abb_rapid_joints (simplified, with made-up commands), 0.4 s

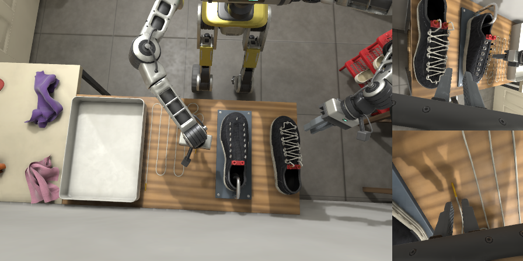R joints 98 20 -113 63 -74 75 45, 563 -145 893, 0 0 -100, -11 -99 0, 16. L joints 129 55 -124 93 -50 58 19, 518 223 1075, 30 -50 -81, -17 -87 47, 20. Torso joints 386. Base. Camera 687 -129 1866, -18 -2 -98, -5 100 -1
T_ROB_R: MoveAbsJ [97.6,20.2,-113.4,63.1,-73.6,74.9,45.4], v10, fine, tool0;
T_ROB_R: g_MoveTo 16.0;
T_ROB_L: MoveAbsJ [129.0,55.2,-124.5,92.7,-49.6,57.8,19.4], v10, fine, tool0;
T_ROB_L: g_MoveTo 20.4;
Set_torso [386.4];
Set_base [0.0,0.0,0.0];

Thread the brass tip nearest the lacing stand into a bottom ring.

T_ROB_R: MoveAbsJ [93.8,18.9,-113.9,60.8,-75.1,72.1,42.4], v100, fine, tool0;
T_ROB_L: MoveAbsJ [128.9,55.1,-124.5,92.5,-49.6,57.8,19.3], v10, fine, tool0;
